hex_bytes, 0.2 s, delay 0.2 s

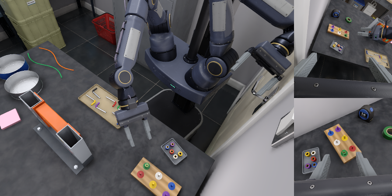R 11 581 250, 33 66 -67, -90 1 -43, 55. L 363 413 396, -65 57 -50, -75 -37 55, 110. Camera 1523, 5 80 60, 100 -6 0

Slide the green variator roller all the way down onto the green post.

done
